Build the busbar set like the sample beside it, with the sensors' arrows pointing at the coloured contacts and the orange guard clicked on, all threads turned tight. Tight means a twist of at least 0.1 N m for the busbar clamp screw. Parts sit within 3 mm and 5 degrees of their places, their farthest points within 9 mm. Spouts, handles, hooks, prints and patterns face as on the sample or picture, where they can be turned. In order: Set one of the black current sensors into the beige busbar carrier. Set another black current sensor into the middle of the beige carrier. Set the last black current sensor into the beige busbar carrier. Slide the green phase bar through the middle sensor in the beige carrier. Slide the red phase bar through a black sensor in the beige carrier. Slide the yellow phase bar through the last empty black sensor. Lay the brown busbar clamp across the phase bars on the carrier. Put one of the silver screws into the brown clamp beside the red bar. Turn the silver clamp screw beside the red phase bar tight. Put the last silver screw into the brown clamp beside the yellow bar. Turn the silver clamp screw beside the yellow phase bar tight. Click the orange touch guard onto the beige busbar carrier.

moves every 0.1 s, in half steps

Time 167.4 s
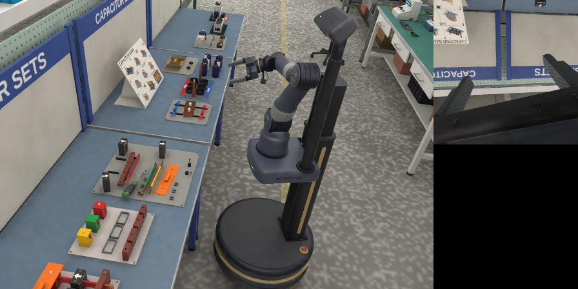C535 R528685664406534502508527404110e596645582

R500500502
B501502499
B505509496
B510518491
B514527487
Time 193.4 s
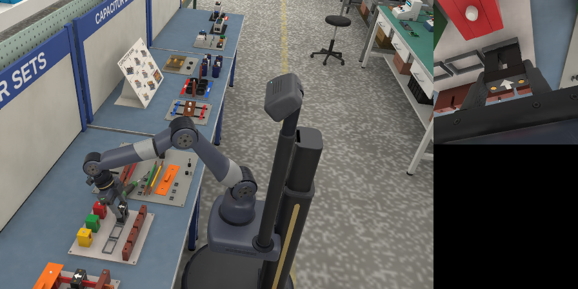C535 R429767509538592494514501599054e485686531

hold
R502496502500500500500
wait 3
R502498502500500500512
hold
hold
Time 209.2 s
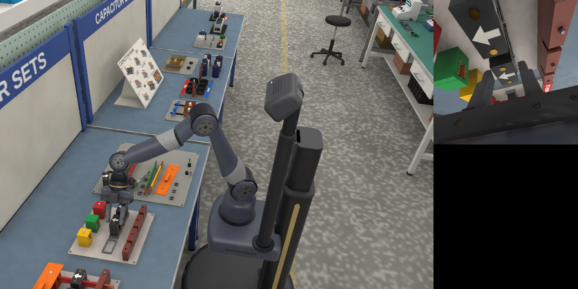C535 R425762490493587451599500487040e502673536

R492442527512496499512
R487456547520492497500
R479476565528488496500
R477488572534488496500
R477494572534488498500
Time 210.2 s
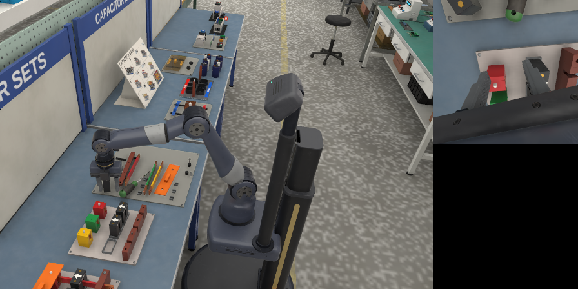C535 R413753525499600504600500509052e495677537

R475496572534486502500
R473496572534486504500
R475496572534488506500
R475498572534488506500
R473498570534486506500
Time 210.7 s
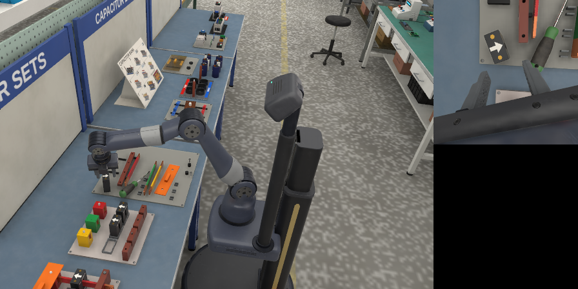C535 R405753545493594535598500521052e491679537

R475500562529488508500
R480504553524490508500
R490510533514494503500
R497518516508498503500
hold
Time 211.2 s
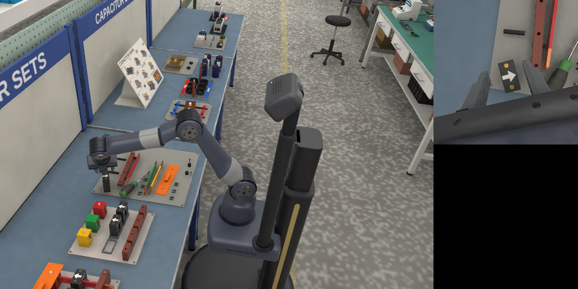C535 R401756555487587548596500527052e489681538

R502502500
hold
hold
R502508500
R502518500498500500500
R502524500
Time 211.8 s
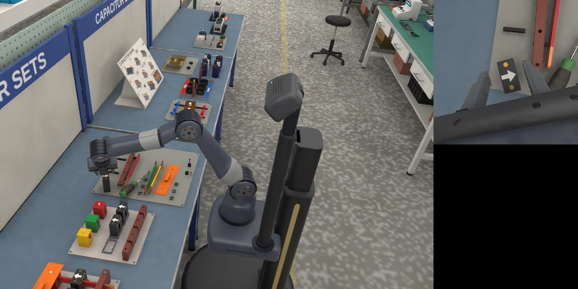C535 R401759554487587548596500527052e489681537

R502526500498500502500
R502526500
R504524500
R502522500
R502520500
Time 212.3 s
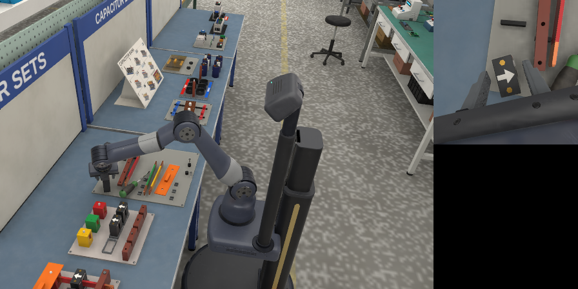C535 R401766554486587547596501527052e487683537

R502514502
R502508502
hold
hold
R502498500500500500460
R502498500500500500460
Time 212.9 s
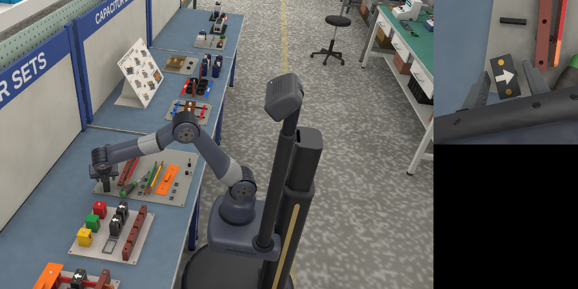C535 R401768554486587547596501527050e486683537

R502500500500500500460
R502500502500500500460
R502498502
hold
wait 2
R502478500
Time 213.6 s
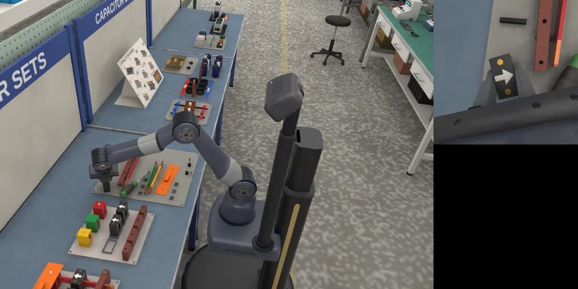C535 R401768554486587547596501527028e486683537

R502458500
R503438492500492502500
R503428482500482502500
R506438470500472500500
R506456466500464500500
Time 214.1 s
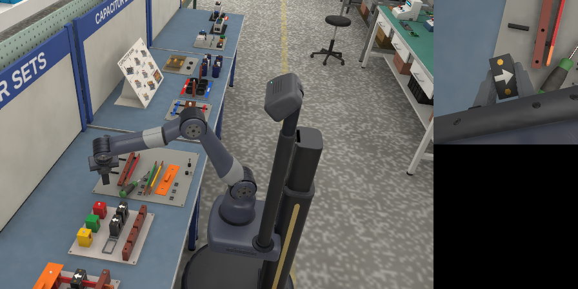C535 R402754550480587545592501539028e493678537

R507470464500462500500
R509476463500462500500
R509480461500462500500
R509482461500462500500
R511484461498462500500
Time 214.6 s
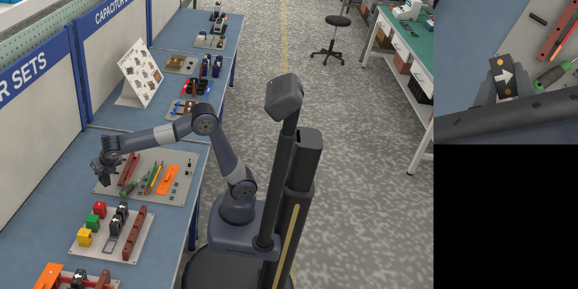C535 R403748540465587535572501569028e503672536

R511486463498462500500
R511486463500462500500
R509488461500462500500
R509488459500460500500
R511488461500462500500
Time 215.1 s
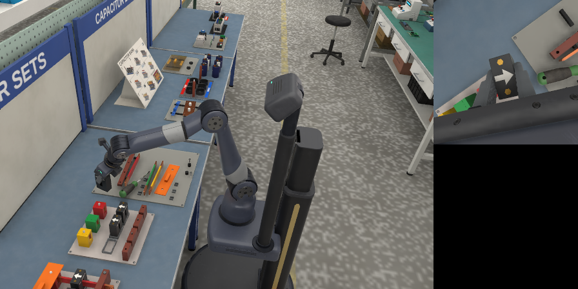C535 R406745528455587520542501591028e510669536

R511488463500462500500
R511490461500462500500
R511490461498462500500
R513490461498462500500
R513490461500462500500
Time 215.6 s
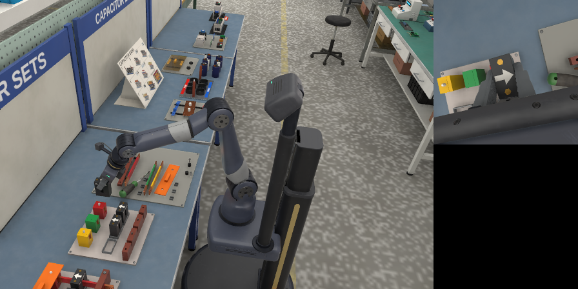C535 R408743517451587502507501600028e515667537

R513490461500462500500
R513492461500462500500
R513492463500462500500
R513492461500460500500
R513492461498460500500
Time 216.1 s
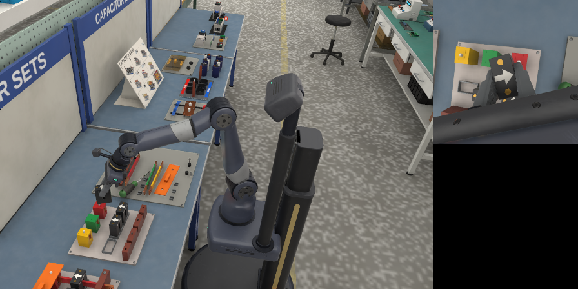C535 R411742506453587485471500596028e517666537

R515492461498462500500
R515494461500462500500
R515494461500462502500
R515496461500462500500
R515496463500462500500
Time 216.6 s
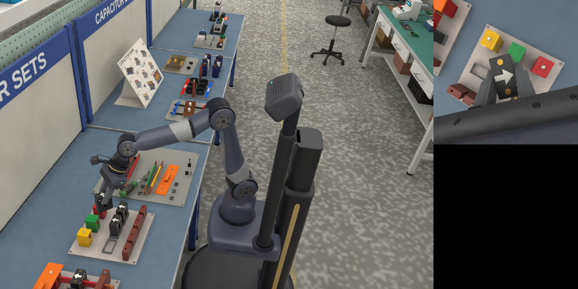C535 R415741495461587469439500579028e515667536

R515496463498460500500
R517496463498462500500
R517498463500462500500
R515500463500462502500
R515502465498462502500
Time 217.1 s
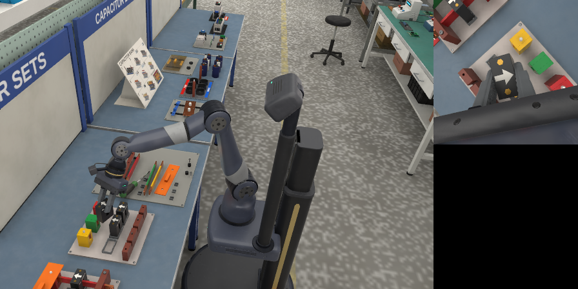C535 R419741484475587457414500551028e511668534

R517504465498462500500
R519510463500462500500
R517524465500462500500
R516540469498464500500
R511556481498476500500
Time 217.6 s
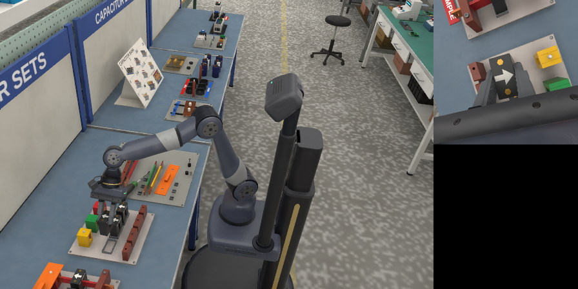C535 R423748474491587451402500518028e504672530

R507564492500490500500
R504554498
R504536502
R502514502
hold
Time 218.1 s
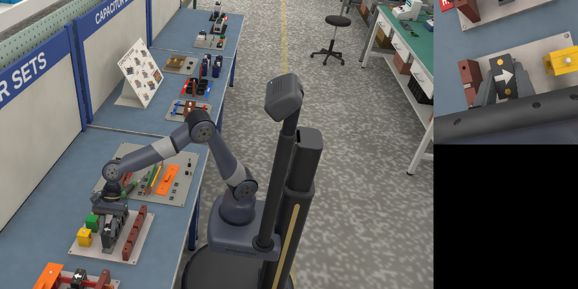C535 R423761472494587451401500513028e499675528

hold
hold
R504502504500500502500
R504510506
R504514506500500502500
R502514504
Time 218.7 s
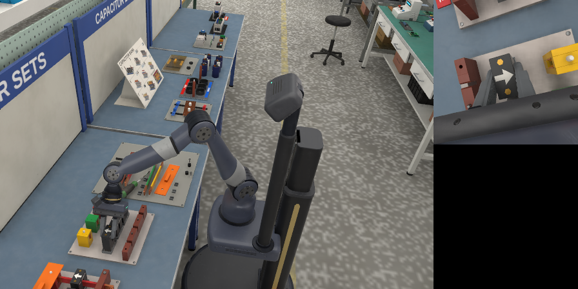C535 R423763473493587451401499513028e499675528

R502514502
R502514502
R502518502
R502520502
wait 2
R504508502
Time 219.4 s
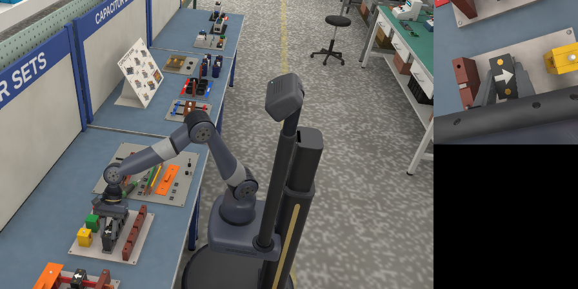C535 R423764473493587451401499513028e498676528

R504496502
R504484502
R502474502
R500476502
hold
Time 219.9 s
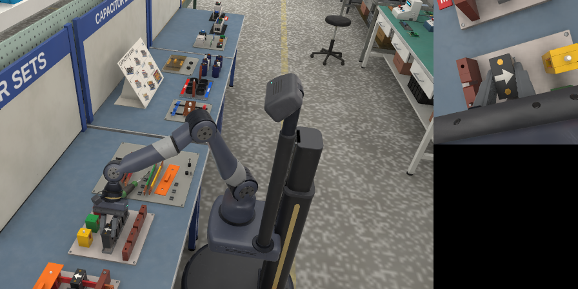C535 R424761473493587451401499513028e500675529

hold
hold
R502502500
R502510500
R502514500
R502516502
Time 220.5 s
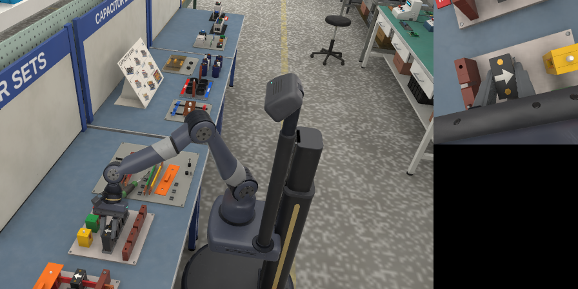C535 R423763473493587451401499513028e499675528

R502514502
R502512502
R502510504
R502504504
R502500504
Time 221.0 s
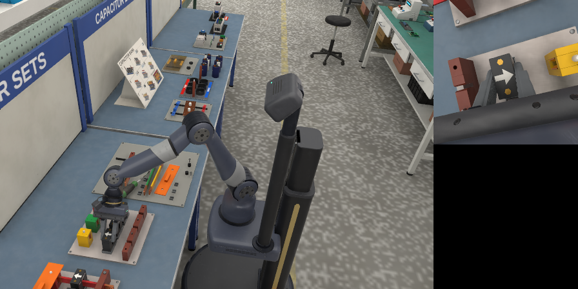C535 R423767472493587450401499513028e498676528

hold
hold
R502500504502500500512
hold
R502500502
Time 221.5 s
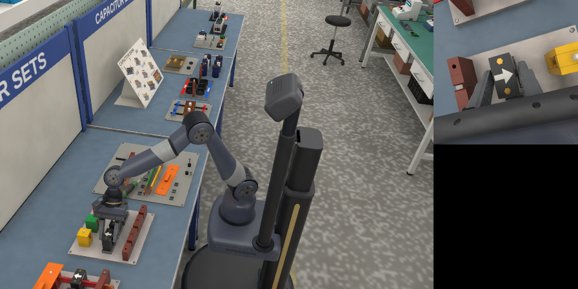C535 R423767473493587451401499513040e497676528

hold
hold
hold
R502480502
R502460502
R503440510
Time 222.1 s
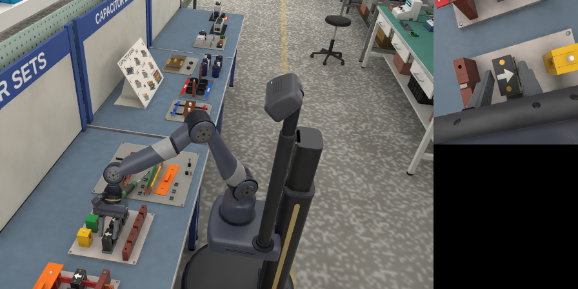C535 R423762473493587451401499513040e499675528

R506432523502500500484
R514448557508500499500
R520472590512498497500
R524490608514498497500
R526500610516500497500
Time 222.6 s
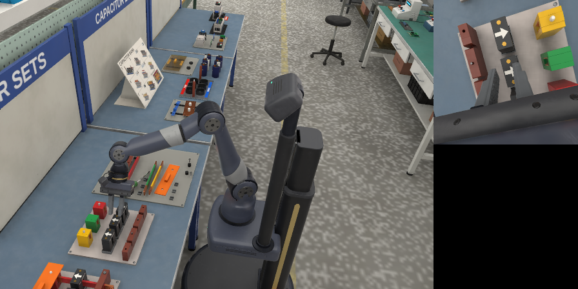C535 R428753493494591459401499513024e507670535

R526504608516500497500
R524506610516498497500
R524510608516498497500
R526512608516498499500
R526512608516498499500
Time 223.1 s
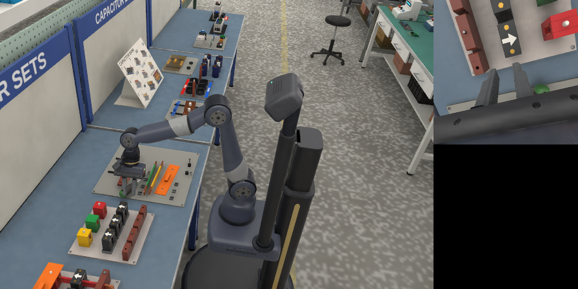C535 R434755523496596473401499511024e514667543

R524512608514500497500
R524514606514500497500
R524514608516500497500
R524514606516498497500
R524514606516498497500
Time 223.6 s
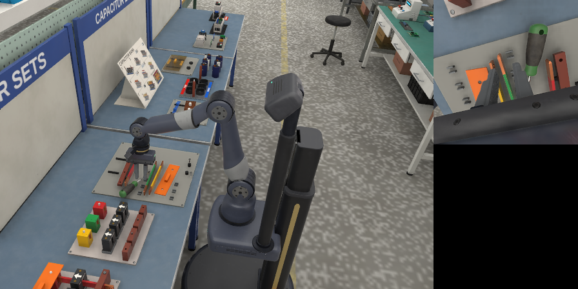C535 R440759552499599487401500511024e517666548

R524516608516500499500
R523518604516500499500
R521518592514498499500
R517518573512498499500
R511522547508500499500
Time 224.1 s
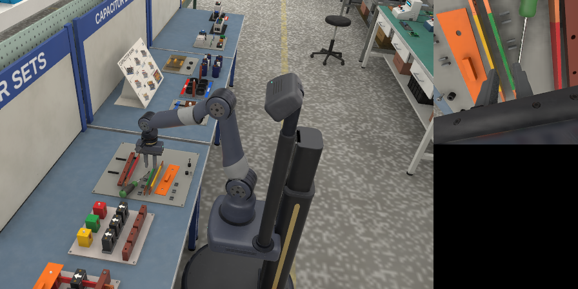C535 R446764576500600499401500510024e517666554

R505524520
hold
R500504500
hold
hold
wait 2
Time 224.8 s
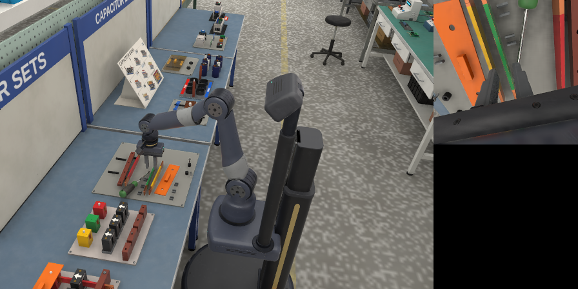C535 R446767578500600500401500510024e515667555

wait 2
R502500498
hold
R500500500
hold
R500500500500500500489
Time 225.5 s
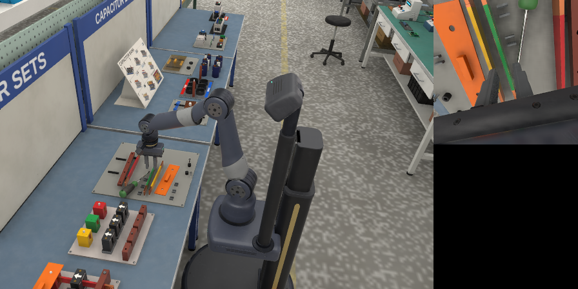C535 R446767577500600500401500510023e515667555

R502498500
hold
hold
R502504502
R502514502
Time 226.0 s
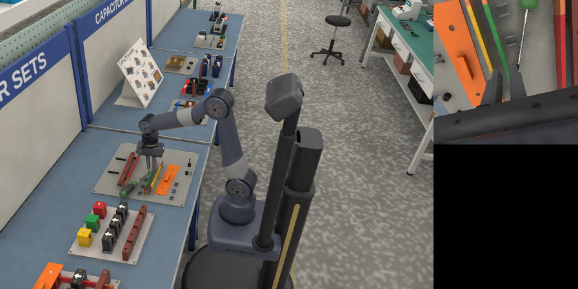C535 R446768578500600500401500510013e515667555

R502522502502502502500
R502524502
R502524500
R502524500
R502518500
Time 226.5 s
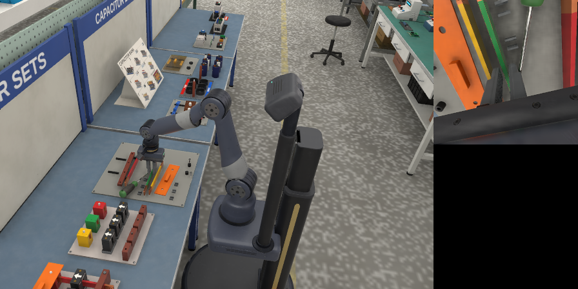C535 R446775578499600501401499511013e513668556

R500512500
R500508502
hold
hold
R502498500500500500487
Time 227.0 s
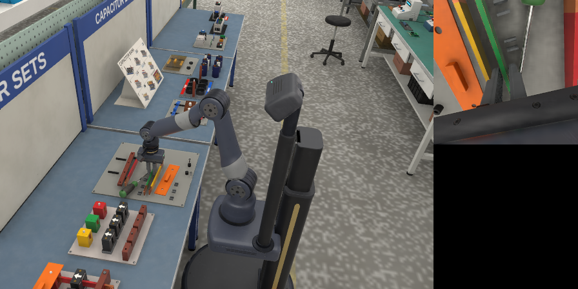C535 R446776578499600501401499511013e512668556

hold
hold
hold
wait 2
R500480500
R502460496500502500500
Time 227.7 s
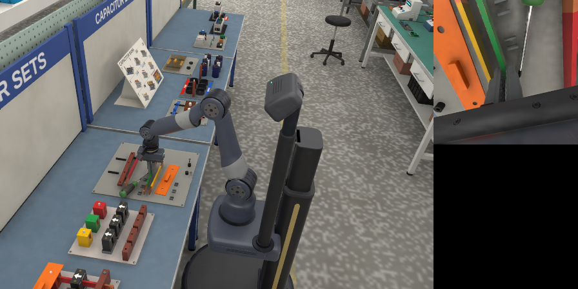C535 R446773578499600501401499511005e512668556

R507446480500510500500
R513440463502518500500
R518446447502526500500
R525460434502534500500
R525472430502536498500
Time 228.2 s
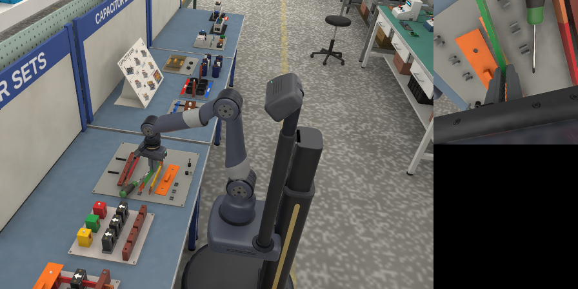C535 R451761564500600503406499534005e523664550

R525476426502536498500
R525480428502536498500
R527482428502536498500
R527482428502536498500
R525482428502538498500
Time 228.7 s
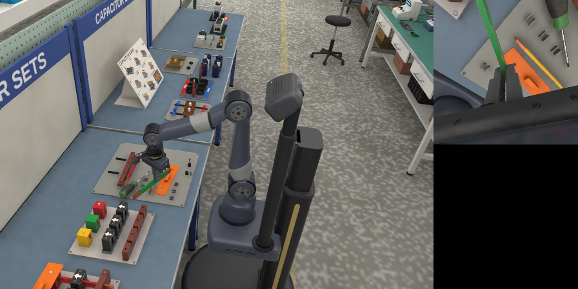C535 R458756544503600505423499564005e532662545

R525486428500538498500
R525486428500536498500
R527486428502536498500
R525488428502536498500
R525488426500536498500
